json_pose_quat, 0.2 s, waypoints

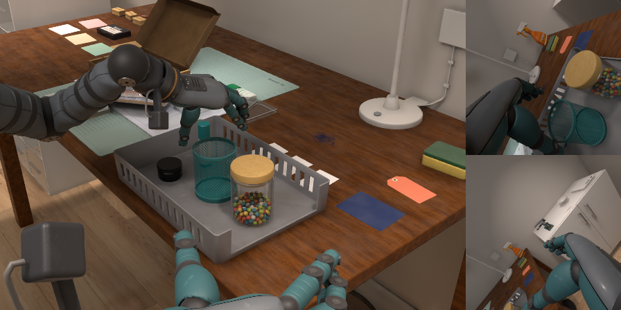R 524 -112 1065, 4 99 -16, 99 -5 -9, 96, tips 15 -12 123, 21 106 124, 4 106 125, -13 107 122, -28 104 102. L 400 425 889, 3 42 -91, -92 -35 -19, 96, tips 15 10 124, 21 -102 126, 4 -104 125, -13 -104 122, -27 -100 105. Camera 553 -453 1355, -12 86 -50, 99 13 -1
{"right": {"position": [0.524, -0.112, 1.065], "rotation": [0.468, -0.573, -0.504, -0.445], "gripper": 0.096, "thumb": [0.015, -0.012, 0.123], "index": [0.021, 0.106, 0.124], "middle": [0.004, 0.106, 0.125], "ring": [-0.013, 0.107, 0.122], "little": [-0.028, 0.104, 0.102]}, "left": {"position": [0.400, 0.425, 0.889], "rotation": [0.188, -0.815, 0.538, 0.104], "gripper": 0.096, "thumb": [0.015, 0.010, 0.124], "index": [0.021, -0.102, 0.126], "middle": [0.004, -0.104, 0.125], "ring": [-0.013, -0.104, 0.122], "little": [-0.027, -0.100, 0.105]}}

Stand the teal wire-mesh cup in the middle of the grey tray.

{"right": {"rotation": [0.468, -0.573, -0.504, -0.446]}, "left": {"position": [0.388, 0.425, 0.931], "rotation": [0.188, -0.815, 0.538, 0.105], "thumb": [0.015, 0.009, 0.123], "index": [0.021, -0.104, 0.125], "ring": [-0.012, -0.104, 0.121], "little": [-0.028, -0.103, 0.103]}}
